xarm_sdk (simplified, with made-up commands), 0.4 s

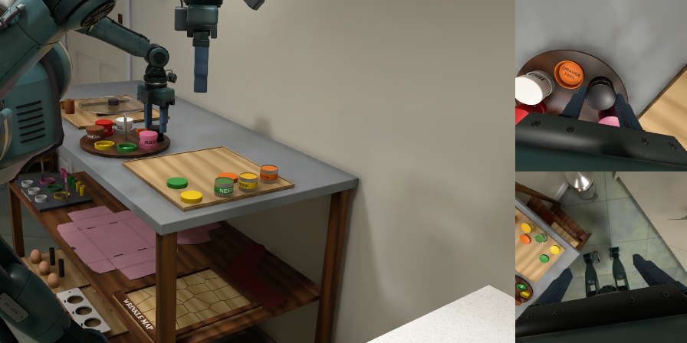R 413 -55 1168, 0 0 -100, 0 -100 0, 110. L 282 637 875, 0 1 -100, 73 -68 -1, 51. Base. Camera 416 -1039 1368, 10 93 -35, 99 -8 6
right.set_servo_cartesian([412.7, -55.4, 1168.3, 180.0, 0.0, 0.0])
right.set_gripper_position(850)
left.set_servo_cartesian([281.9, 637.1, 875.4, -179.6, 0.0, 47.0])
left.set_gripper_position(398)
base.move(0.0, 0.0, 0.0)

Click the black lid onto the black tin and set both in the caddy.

right.set_servo_cartesian([413.0, -54.9, 1168.2, 180.0, 0.0, 0.0])
left.set_servo_cartesian([281.9, 637.1, 873.5, -179.6, 0.0, 47.0])
left.set_gripper_position(513)
base.move(-0.1, 0.0, 0.0)
